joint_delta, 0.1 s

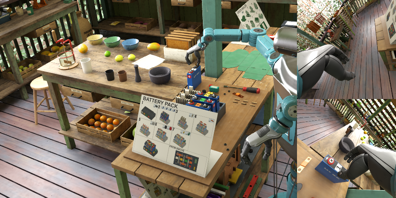R joints 68 97 -55 83 75 -62 30, 423 -685 1039, 0 0 -100, 78 -63 0, 44, tips 15 17 125, 21 76 125, 4 76 125. L joints 6 106 29 106 99 -76 24, 449 431 1195, 0 0 -100, -100 -1 0, 43, tips 15 -18 125, 21 -76 126, 5 -76 126. Torso joints 289. Base. Camera 826 1328 2036, -4 -86 -51, -99 12 -12

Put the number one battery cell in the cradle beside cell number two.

R486496483500493527519509t500495500i500505500m501505500 L500500500500500500500499t500500500i500500500 B500500500
